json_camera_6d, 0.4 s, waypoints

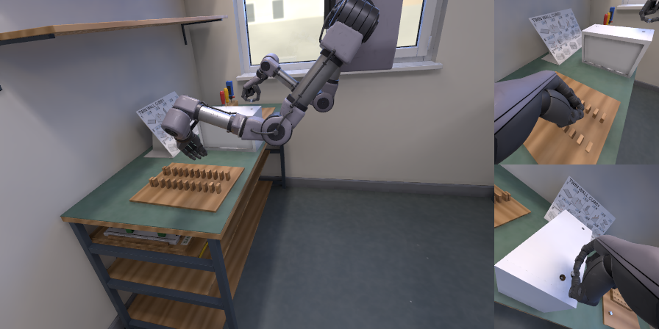R 23 -330 1427, 7 87 49, -94 -11 33, 3, tips 15 33 108, 22 56 109, 5 45 64, -12 42 58, -28 40 52. L -168 -48 1056, 54 62 57, 55 26 -80, 0, tips 15 -41 124, 21 -51 126, 5 -50 125, -11 -51 122, -29 -52 110. Base. Camera 1417, -11 -88 -47
{"right": {"position": [0.023, -0.330, 1.427], "rotation": [-0.336, 0.485, -0.807, -0.939, -0.109, 0.326], "gripper": 0.003, "thumb": [0.015, 0.033, 0.108], "index": [0.022, 0.056, 0.109], "middle": [0.005, 0.045, 0.064], "ring": [-0.012, 0.042, 0.058], "little": [-0.028, 0.040, 0.052]}, "left": {"position": [-0.168, -0.048, 1.056], "rotation": [0.637, -0.745, 0.196, 0.546, 0.257, -0.798], "gripper": 0.000, "thumb": [0.015, -0.041, 0.124], "index": [0.021, -0.051, 0.126], "middle": [0.005, -0.050, 0.125], "ring": [-0.011, -0.051, 0.122], "little": [-0.029, -0.052, 0.110]}, "base": [0.000, 0.000, 0.000]}

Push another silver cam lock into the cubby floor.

{"right": {"position": [0.020, -0.316, 1.424], "rotation": [-0.319, 0.487, -0.813, -0.945, -0.100, 0.310], "gripper": 0.000, "thumb": [0.016, 0.036, 0.107], "index": [0.022, 0.052, 0.107], "middle": [0.005, 0.045, 0.064], "ring": [-0.011, 0.041, 0.058], "little": [-0.027, 0.040, 0.052]}, "left": {"position": [-0.168, -0.048, 1.057], "rotation": [0.637, -0.746, 0.196, 0.546, 0.256, -0.798], "gripper": 0.000, "thumb": [0.015, -0.044, 0.123], "index": [0.021, -0.048, 0.125], "middle": [0.005, -0.049, 0.124], "ring": [-0.012, -0.052, 0.122], "little": [-0.029, -0.052, 0.110]}, "base": [0.000, 0.000, 0.000]}
